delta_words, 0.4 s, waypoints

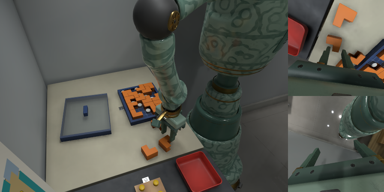R 479 626 1128, 18 96 -19, -65 -3 -76, 110. L 91 614 514, 0 100 1, -60 -1 80, 36. Base. Camera 1410, 0 64 77, 100 0 0

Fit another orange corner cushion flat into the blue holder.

R right 0 L left 2 down 18 cw 1
